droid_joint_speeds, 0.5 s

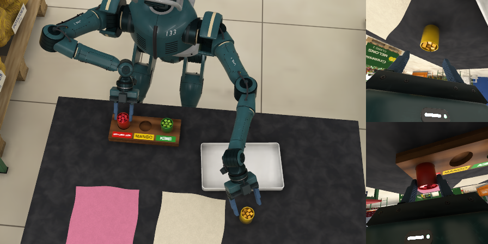R joints 115 29 -112 129 -120 73 -78, 439 -64 73, 64 7 -77, -11 99 0, 49. L joints 96 37 -96 40 -114 63 -132, 712 492 99, 50 41 -77, -64 77 0, 84. Torso joints 268. Base. Camera 1387 392 1812, -49 -11 -87, -23 97 1

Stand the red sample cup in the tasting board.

[-0.05, -0.01, -0.04, 0.01, -0.08, 0.00, 0.05, 0.61, 0.00, 0.00, 0.00, 0.00, 0.00, 0.00, 0.00, 0.24, 0.000, 0.000, 0.000, 0.000]
